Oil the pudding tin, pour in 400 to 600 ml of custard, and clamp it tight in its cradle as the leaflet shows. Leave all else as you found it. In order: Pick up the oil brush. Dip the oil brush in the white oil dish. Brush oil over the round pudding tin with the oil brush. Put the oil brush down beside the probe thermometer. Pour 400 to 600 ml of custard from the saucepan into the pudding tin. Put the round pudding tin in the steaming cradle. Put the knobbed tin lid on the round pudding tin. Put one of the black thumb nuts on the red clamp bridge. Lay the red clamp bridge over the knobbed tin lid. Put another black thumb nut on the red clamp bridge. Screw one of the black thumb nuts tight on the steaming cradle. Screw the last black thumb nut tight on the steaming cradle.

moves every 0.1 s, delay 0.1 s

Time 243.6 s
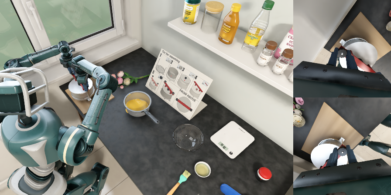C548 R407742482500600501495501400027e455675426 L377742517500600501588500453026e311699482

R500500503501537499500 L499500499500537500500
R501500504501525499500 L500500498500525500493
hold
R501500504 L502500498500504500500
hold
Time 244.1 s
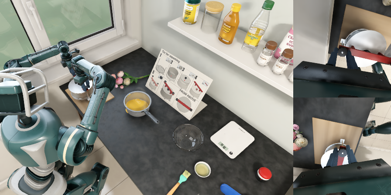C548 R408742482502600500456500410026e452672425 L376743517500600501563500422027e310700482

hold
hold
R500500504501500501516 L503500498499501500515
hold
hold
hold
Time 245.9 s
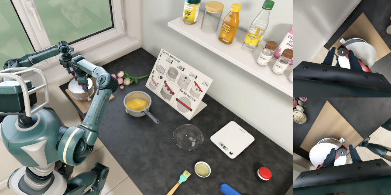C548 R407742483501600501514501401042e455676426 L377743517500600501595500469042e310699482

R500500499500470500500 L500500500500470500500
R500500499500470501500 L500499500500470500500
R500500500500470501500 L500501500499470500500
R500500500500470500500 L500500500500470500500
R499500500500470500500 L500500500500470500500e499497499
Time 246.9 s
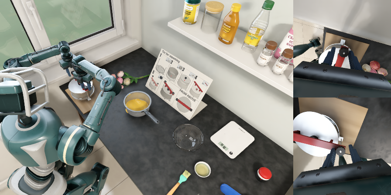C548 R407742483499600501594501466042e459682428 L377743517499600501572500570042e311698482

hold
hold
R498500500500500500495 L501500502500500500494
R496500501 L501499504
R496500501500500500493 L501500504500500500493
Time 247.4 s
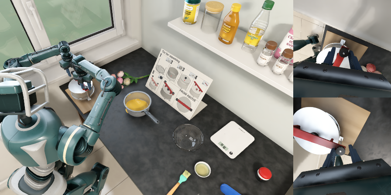C548 R407742483500600501596501472037e459682428 L377742517499600501567500574037e311698482

hold
R499500500500500500493 L500500500500500500493
R500500500
R500500500500500500493 L500500500500500500493
hold
R500500500500500500493 L500500500500500500493
R500500500500503500500
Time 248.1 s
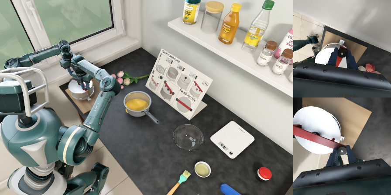C548 R406742483499600501596501472027e458682429 L377742518499600501567500574027e312698482

R500500500500515500500
R500500500500528500500
R500500500500536500500
R500500500500537500500e496490497
R500500500500537500500
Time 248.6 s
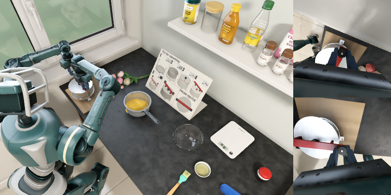C548 R406742483500600501582501442026e457681428 L377742518499600501567500574027e312698482

R500500500500536500500
R501500500500524500500
hold
hold
hold
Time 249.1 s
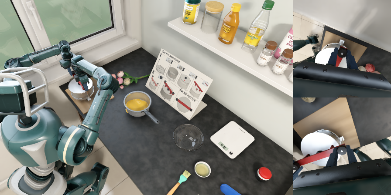C548 R406742483500600502549502413027e456677427 L377742518499600501567500574027e312698482

L500500500500513500500
L500500500500526500500e498499499
L500500499500533500500
L500500499500531500500
L500500499500525500500
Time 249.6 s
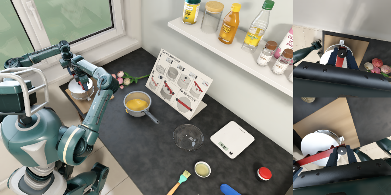C548 R406742483500600501549501413027e456677427 L377742518499600501584500554028e312697482

L500500499500517500500
L500500500500512500500
L500500500500511500500
L500500500500510500500
L500500500500510500500
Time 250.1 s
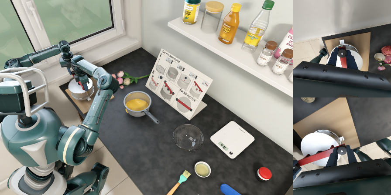C548 R406742483500600501549501413027e456677427 L377742518500600501597500525026e311698482

L500500500500508500500
L500500499
hold
hold
R501500500500501499523 L500500499500502500524
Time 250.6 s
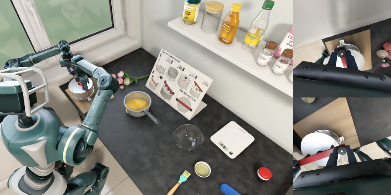C548 R406742483500600501548501413027e456677427 L377742518500600501599500517026e311699482

hold
R499500500500500500500
hold
hold
R500500500
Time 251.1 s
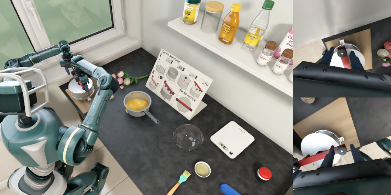C548 R406742483500600501548501412050e456677427 L377742518500600501599500515050e311699482

R500497500 L500497500
R500492500 L500492500
R500483500 L500483500e502488498
R500474500 L500474500
R500466500 L500466500
R500462500 L500462499
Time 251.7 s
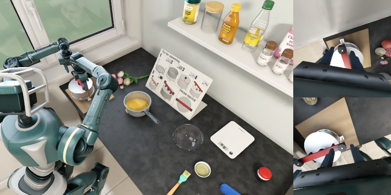C548 R406735483500600501548501412050e455675426 L377736518500600501599500515050e312695481

R500465500 L500464500
R500471500 L500471500
R499482500 L500482500
R499492500
hold
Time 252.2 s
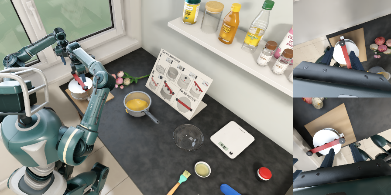C548 R406720483500600501548501412050e452669424 L377720518500600501599500515050e316688480

L500500500
hold
hold
hold
hold
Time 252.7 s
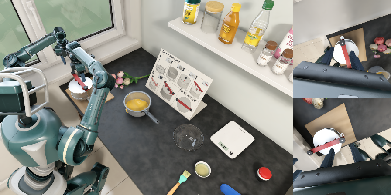C548 R406719483500600501548501412050e452669424 L377720518500600501599500515050e316688480

hold
hold
hold
hold
hold
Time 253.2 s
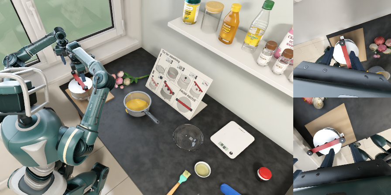C548 R406719483500600501548501412050e452669424 L377720518500600501599500515050e316688480

done
